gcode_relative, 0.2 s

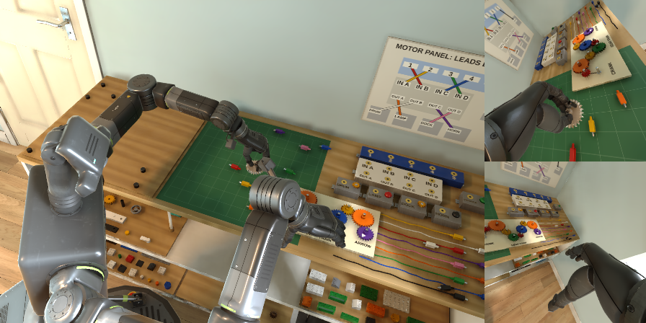R 565 -216 324, 0 0 -100, 100 0 0, 96, tips 15 -12 123, 21 106 124, 4 106 125, -13 107 122, -28 104 102. L 591 234 98, 0 0 -100, -97 24 0, 9, tips 15 -36 124, 23 -61 125, 6 -59 125, -10 -42 56, -22 -42 51. Base. Camera 267 -631 1058, 21 66 -72, 96 -27 4

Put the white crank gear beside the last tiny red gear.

T2 G91 G1 X20.9 Y-44.5 Z-0.1 A0.1 B0.2 C-6.1 S0.0
T2 M100 (ring) -0.9 -0.8 -0.9
